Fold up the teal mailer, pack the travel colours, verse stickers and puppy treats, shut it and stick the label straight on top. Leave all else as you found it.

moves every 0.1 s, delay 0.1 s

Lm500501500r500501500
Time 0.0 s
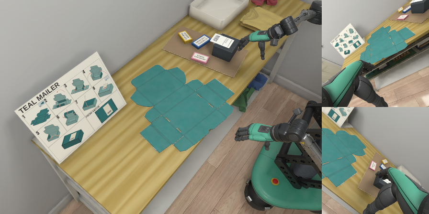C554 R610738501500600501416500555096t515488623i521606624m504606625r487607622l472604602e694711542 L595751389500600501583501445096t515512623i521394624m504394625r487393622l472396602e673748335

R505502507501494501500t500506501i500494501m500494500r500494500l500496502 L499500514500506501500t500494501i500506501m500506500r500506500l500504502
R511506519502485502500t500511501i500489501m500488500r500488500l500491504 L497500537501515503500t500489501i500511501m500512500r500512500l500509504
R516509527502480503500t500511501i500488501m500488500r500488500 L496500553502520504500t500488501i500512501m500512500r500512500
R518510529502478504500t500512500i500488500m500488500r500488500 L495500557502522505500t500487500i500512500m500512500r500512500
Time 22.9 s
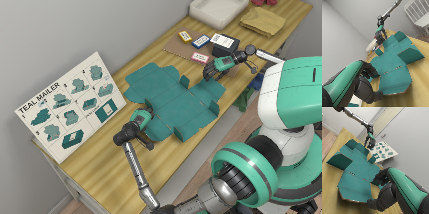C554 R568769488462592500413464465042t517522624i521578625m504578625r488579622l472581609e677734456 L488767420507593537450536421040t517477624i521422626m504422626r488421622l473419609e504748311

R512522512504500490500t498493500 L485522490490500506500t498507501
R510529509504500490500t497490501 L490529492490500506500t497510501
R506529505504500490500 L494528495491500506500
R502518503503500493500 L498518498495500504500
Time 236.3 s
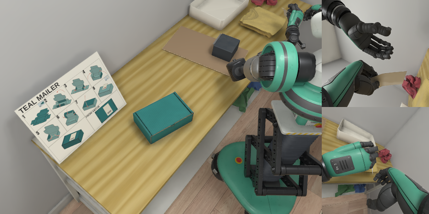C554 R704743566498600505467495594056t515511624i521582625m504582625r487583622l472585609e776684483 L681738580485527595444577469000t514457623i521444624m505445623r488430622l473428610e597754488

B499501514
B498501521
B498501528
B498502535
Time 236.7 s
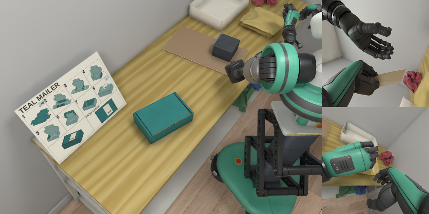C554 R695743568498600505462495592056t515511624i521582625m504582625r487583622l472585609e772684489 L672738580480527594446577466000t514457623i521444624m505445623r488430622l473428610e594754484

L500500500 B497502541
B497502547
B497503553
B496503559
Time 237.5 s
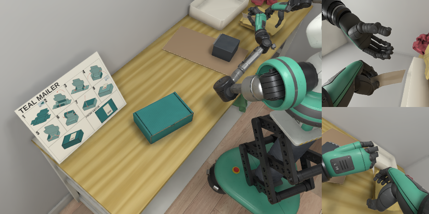C554 R644743566496600504433495574056t515511624i521582625m504582625r487583622l472585609e743684518 L618738570449527582460577450000t514457623i521444624m505445623r488430622l473428610e577754453

B495504579
B495504581
B495504582
B494504584
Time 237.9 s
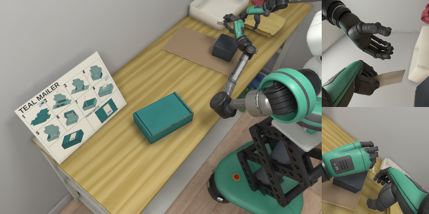C554 R610743555496600503417495556056t515511624i521582625m504582625r487583622l472585609e717684532 L583738552431527567474577442000t514457623i521444624m505445623r488430622l473428610e571754429

B494504585
B494504585
B494504584
B494503582
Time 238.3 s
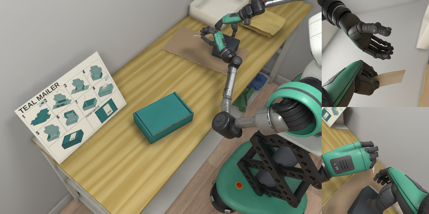C554 R577743534495600502406495533056t515511624i521582625m504582625r487583622l472585609e687684540 L552738525416527547489577437000t514457623i521444624m505445623r488430622l473428610e573754402

B495503580
B495504578
B495504576
B495503572
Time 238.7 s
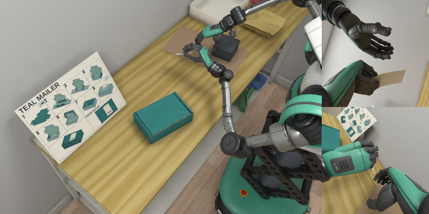C554 R553743509495600500401495510056t515511624i521582625m504582625r487583622l472585609e659684539 L531738493407527526504577436000t514457623i521444624m505445623r488430622l473428610e580754379

B496503568
B496503563
B496503558
B496502553
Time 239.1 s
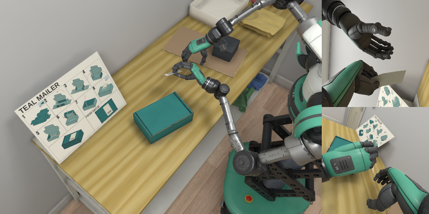C554 R538743484495600500401495490056t515511624i521582625m504582625r487583622l472585609e636684534 L519738464404527508517577438000t514457623i521444624m505445623r488430622l473428610e589754362

B497502547
B497502541
B498502534
B498501527
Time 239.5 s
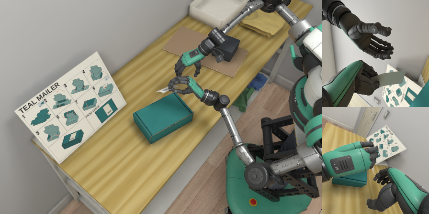C554 R531743466495600499403495478056t515511624i521582625m504582625r487583622l472585609e622684529 L515738444404527496524577441000t514457623i521444624m505445623r488430622l473428610e597754351

B499501521
B499501514
B500500507
hold
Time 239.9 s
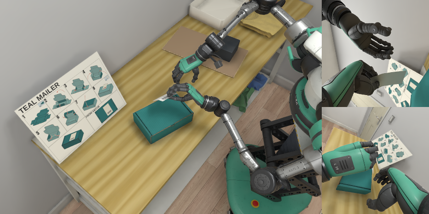C554 R529743459495600499404495473056t515511624i521582625m504582625r487583622l472585609e617684526 L514738437404527491527577442000t514457623i521444624m505445623r488430622l473428610e600754348

hold
hold
hold
R492502499500499494500 L500508503498501499500
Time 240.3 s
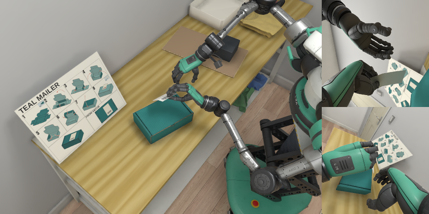C554 R529743460495600499404495473056t515511624i521582625m504582625r487583622l472585609e617684526 L514738437404527491527577442000t514457623i521444624m505445623r488430622l473428610e600754348

R483504498500498488500 L499518508495502497500
R479505497500497485500 L498522510494502496500
R479506497499497486500 L498520509494502496500
R483506495499498492500 L499517506
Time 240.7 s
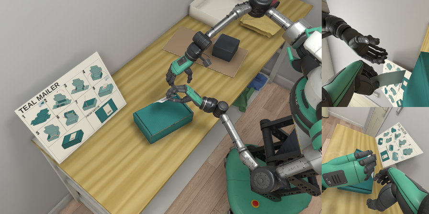C554 R522745459515599498406514470056t515511624i521582625m504582625r487583622l472585609e606685518 L513747441405531492529571435000t514457623i521444624m505445623r488430622l473428610e600754350

R487506493 L501513502
R488506492 L503510497
R487506492 L504508494
R487507492 L504508493
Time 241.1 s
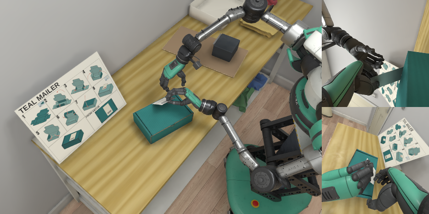C554 R517748455517598498406516469056t515511624i521582625m504582625r487583622l472585609e601687512 L514752441405531492529570435000t514457623i521444624m505445623r488430622l473428610e602755349

R488507492e491500488 L505508493
R491510492 L505508493
R494512492 L504508493
R496514492 L504509494
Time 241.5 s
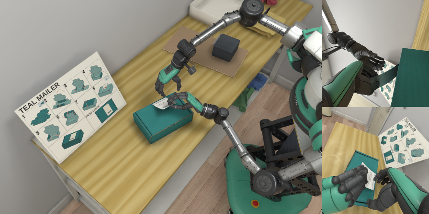C554 R513753452517598498406516469056t515511624i521582625m504582625r487583622l472585609e597688508 L516755438405532492529570435000t514457623i521444624m505445623r488430622l473428610e604757346

R496513492 L504509495
R496514493 L504509495
R496513493 L503509495
R498507495 L502506497
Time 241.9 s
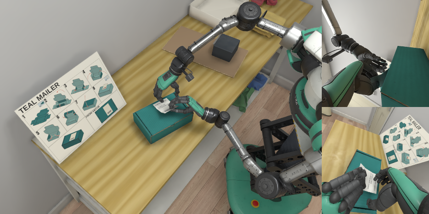C554 R511759448517598498406516469056t515511624i521582625m504582625r487583622l472585609e595691504 L518759435405532492529570435000t514457623i521444624m505445623r488430622l473428610e606758344

R500502498
hold
hold
hold
R501504500
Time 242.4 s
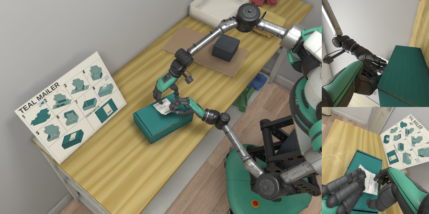C554 R511759448517599498406516469056t515511624i521582625m504582625r487583622l472585609e594691504 L518760435405532492529570435000t514457623i521444624m505445623r488430622l473428610e606758344

R502509500
R502512500 L501500499
R502511500
R502511500
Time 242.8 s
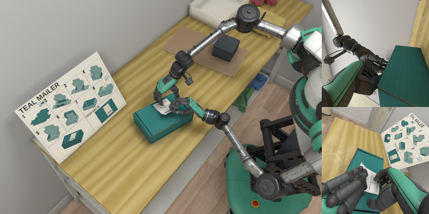C554 R511763448517599498406516469056t515511624i521582625m504582625r487583622l472585609e594693504 L518760435406532492529570435000t514457623i521444624m505445623r488430622l473428610e606758344

R502510500
R503509500
Lt500498500m499499501
Rm500503502 Lt500497500
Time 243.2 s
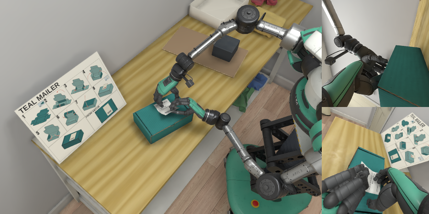C554 R511765448515599498406514469055t515511624i521582625m504581624r487583622l472585609e594693505 L518760435405532492529570435000t515457623i521444624m505446623r488430622l473428610e606758344

Lt500496499
R502507501 Lt500497499
Rm501504503 Lt500499500i500501500
R502506501 L499498500t500501500i500499500r500499500l500499500
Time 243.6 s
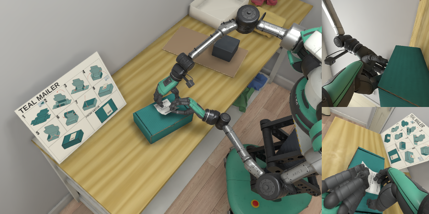C554 R511765448515599498406513469055t515511624i521582625m504580624r487583622l472585609e595693505 L518760435405532492529570435000t515457623i521444624m504444625r488430622l473428610e606758344

Rm501505503 L499497500t500502500i500499500m500499500r500498500l500498500
R502506500 L499497500t500503500i500498500m500498500r500497500l500497500
R502506500m500506503 L500498500t499503500i500497500m500497500r500497500l500497500
R502505500 L501498498t499509500i500494500m500494500r500495500l500494500
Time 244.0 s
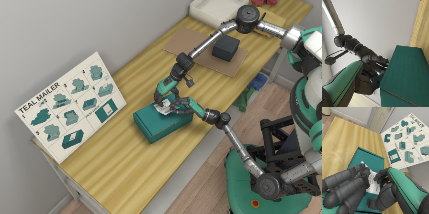C554 R511765448515599498406514469055t515511624i521582625m504580625r487583622l472585609e595693505 L518759435405532492529570435002t516459624i521442625m504443624r488428622l473425610e606758344

Rm500507503 L504498494t498517500i500488500m500488500r500490500l500492500
L507499489t497519500i500490501m500489501r500492500l500492500
Rm499509502 L508500485t495517500i500494501r500497500l500496500
L509500485t494513500r500502500l500501499
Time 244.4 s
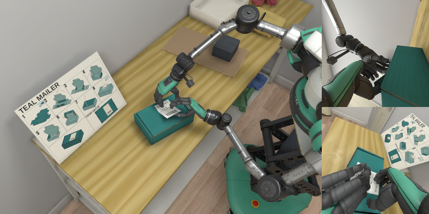C554 R511764447515599498406514469054t515511624i521582625m505579625r487583622l472585609e595693505 L520759432405532492529570435029t519475624i521431625m504431625r488418622l473416610e607758340

Rm498510502 L509501486499500500500t498503500r500504500l499501500
Rm498510502 L507500488t500495500r500504500l499503500
L504494493r500504500l500504500
Rm498511501 L500488497r500504500l500506500e496495495
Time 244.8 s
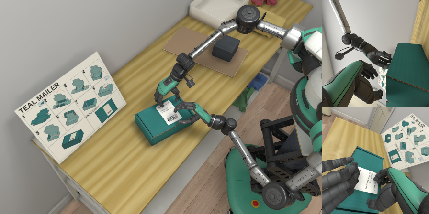C554 R512764447515599498406514469055t515511624i521582625m504580625r487583622l472585609e595693505 L524759426405531492529570434035t514480624i521430625m504430625r488423622l472418610e610758334

L499490500t501498501r500505500l500505500
Rm498511501 L499496501r500505500l500504500
Ll500504500
Rm499511502
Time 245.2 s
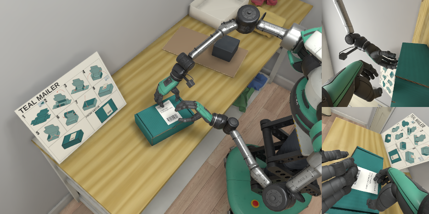C554 R512764447516599498406514469056t515511624i521582625m504582625r487583622l472585609e595693505 L524755426405531492529570434032t515477625i521430626m504430625r488429622l472425609e609757334

Rm499510502
hold
L498501500
L497502501
hold
Rm500510503
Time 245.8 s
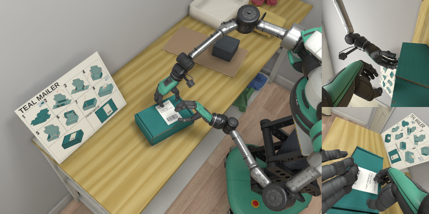C554 R512764447515599498406514469056t515511624i521582625m504583625r487583622l472585609e595693505 L524755426405531492529570434032t515477625i521430626m504430625r488429622l472427609e609757334

L499500500
hold
L495501501506501497500
L489502503518501493500
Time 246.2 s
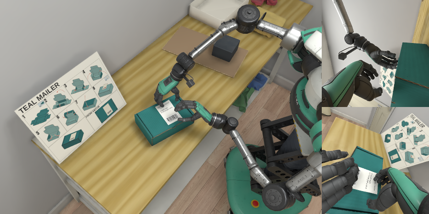C554 R512764447515599498406514469056t515511624i521582625m504582626r487583622l472585609e595693505 L524755426405532492529570435032t515477625i521430626m504430625r488429622l472427609e609757334

L485503504525501490500
L485504504527502489500
L485504504528502489500
L484504504528502489500
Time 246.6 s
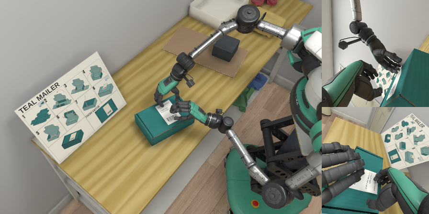C554 R512764447515599498406514469056t515511624i521582625m504582626r487583622l472585609e595693505 L518757428411545509539584463032t515477625i521430626m504430625r488429622l472427609e610759339

L487506503521502491500
L494511501510501496500
Rm499510501 L498514501
L499516501500500500500
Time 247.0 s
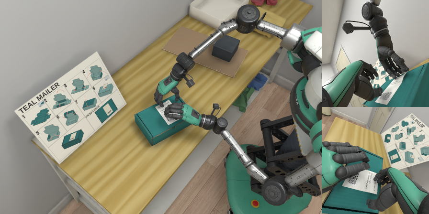C554 R512764447515599498406514469056t515511624i521582625m504582626r487583622l472585609e595693505 L514760430416550523547587483032t515477625i521430626m504430625r488429622l472427609e611761342

L499512500
L499509500t500505500
R504506502 L495507500t500509501
R511506501500501498500e505493506 L490506499t500511501
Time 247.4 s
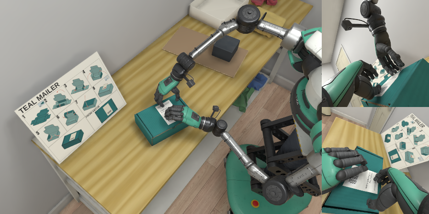C554 R512764447515599498406514469057t515511624i521582625m504584625r487583622l472585609e595693505 L515763430416549523547587483024t515469623i521430626m504430625r488429622l472427609e612761342

R517506501m500506502e506492508 L486505497t500513502
R520506500501501497500m500501502e508494510 L484506496t500515502
R513507498501501497500m501495501 L490506499t499516502
R499507494m501491501 L502506504t498517502
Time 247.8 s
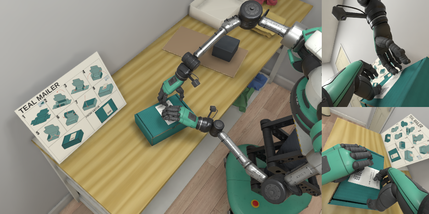C554 R518764447514599498405513470062t515511624i521582625m503595626r487583622l472585609e598690509 L510762429416549523547587483025t517470623i521430626m504430625r488429622l472427609e610760343

R488507491m501489500 L511507509t498518502
R485506489m501491500 L516507511t500520502
R485505489m501497501 L517506512t502521503
R484503489m501502501 L518506512t503523503
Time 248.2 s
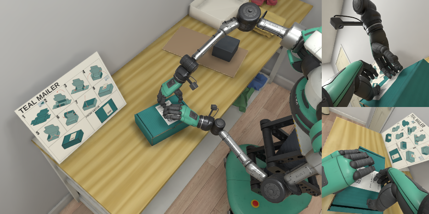C554 R514765444516599498406515471054t515511624i521582625m503578625r487583622l472585609e593692502 L514762432416549523546587483025t512470623i521430626m504430625r488429622l472427609e612762344

R488503488 L516507506t504523502
R499503487m501506501 L513508496t505524502
R509503491m501507501 L506508489t505525502
R514503500m501507501 L495508487t504526501e498497489
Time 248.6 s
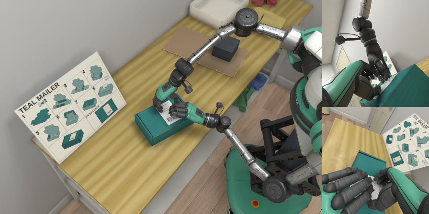C554 R511765439516599498406515471054t515511624i521582625m504579625r487583622l472585609e592692499 L520762433416549523546587484026t516471624i521430626m504430625r488429622l472427609e614763342

R516503507m500506501 L487508488t501527501
R517504510m500503501e509494515 L481509487t496527501
R516504511 L478510487t493526501
R516505512m499499501 L478511486t491526501
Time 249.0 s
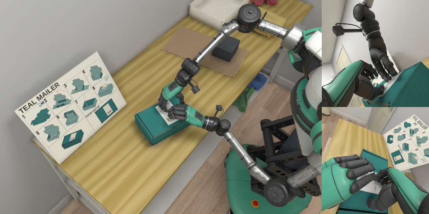C554 R518764441515599498406514470058t515511624i521582625m505587626r487583622l472585609e595690505 L516761429416549524546587484030t524475624i521430626m504430625r488429622l472427609e612761340

R512505509m499497501 L482511488t489526500
R506505506m498494500 Lt487526500
Rm498489500 Lt486526500
Rm498488499 Lt484526499
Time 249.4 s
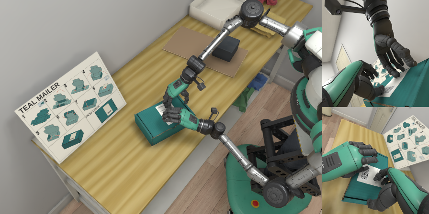C554 R522764443515599498406514470059t515511624i521582625m504588626r487583622l472585609e598689509 L512761426417549524547587484031t523476624i521430626m504430625r488429622l472427609e611760339

Rm499492500 Lt482526499
R499498500 L494505495t482526499
R498486500m500498500 L494493495t482526498
R504475503m501502500 L494483491t485525498
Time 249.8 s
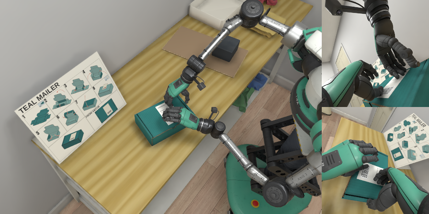C554 R523763444516599498406515470054t515511624i521582625m503578626r487583622l472585609e598689509 L511760426417550524547587484035t513480625i521430626m504430625r488429622l472427609e610759339

R517471508m501504500e516483516 L495475484t492517498
R529474512 L494473477t498506499
R537480512 L493476473t509484502
R539485512 L491481469t512479502
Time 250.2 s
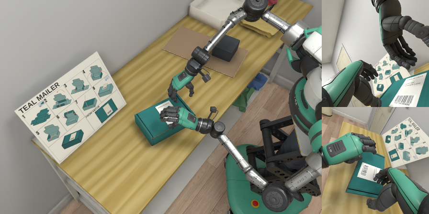C554 R531752448516599498406515471056t515511624i521582625m504582626r487583622l472585609e607683518 L509750419416550523547587483054t503499623i521430626m504430625r488429622l472427609e608755331

R540489512 L490484468t510481501
R540490511e529498522 L490484467
R540490511e530498520 L490485467
R531492508 L493488475
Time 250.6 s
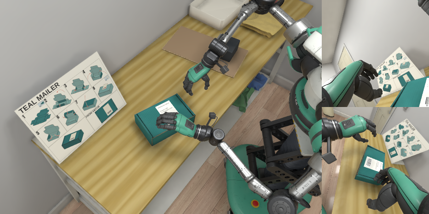C554 R547747453516599498405515471056t515511624i521582625m504582626r487583622l472585609e620682528 L504743405416550523547587483033t514478625i521430626m504430625r488429622l472427609e609749321

R516497504 L497496489
L498499497
hold
L500500500
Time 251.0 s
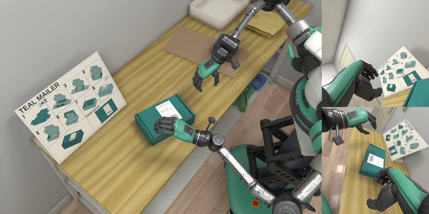C554 R554745455516599498406515471056t515511624i521582625m504582626r487583622l472585609e623682530 L503741400416550523547587483032t514477625i521430626m504430625r488429622l472427609e609748319

hold
hold
hold
hold
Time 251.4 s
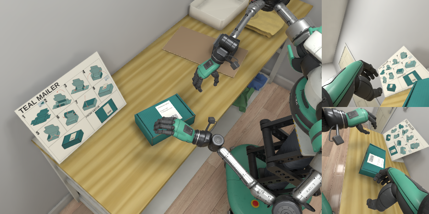C554 R554745455517599498406515471056t515511624i521582625m504582626r487583622l472585609e623682530 L503741400416550523547587483032t514477625i521430626m504430625r488429622l472427609e609748319

hold
hold
hold
hold
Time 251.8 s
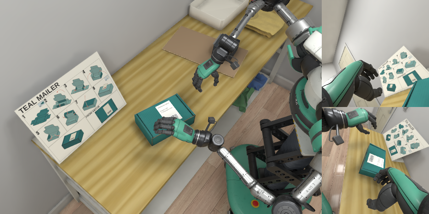C554 R554745455517599498406516471056t515511624i521582625m504582626r487583622l472585609e622682530 L503741400416550523547587483032t514477625i521430626m504430625r488429622l472427609e609748319

hold
hold
hold
hold
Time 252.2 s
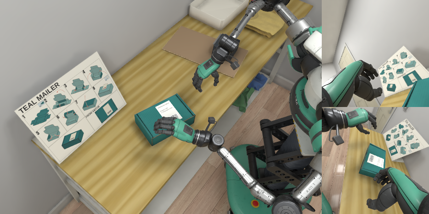C554 R554745455517599498406516471056t515511624i521582625m504582626r487583622l472585609e622682530 L503741400416550523547587483032t514477625i521430626m504430625r488429622l472427609e609748319

done
